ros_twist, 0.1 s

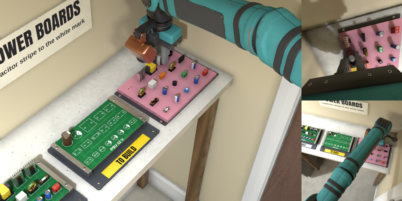R 840 -159 22, 1 -8 -100, -99 -14 0, 20. Camera 173 539 873, 48 -48 -73, -68 -73 3

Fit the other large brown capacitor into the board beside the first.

twist: {linear: {x: 0.000, y: 0.009, z: 0.079}, angular: {x: 0.01, y: 0.02, z: -0.17}}
gripper: {position: 0.000}
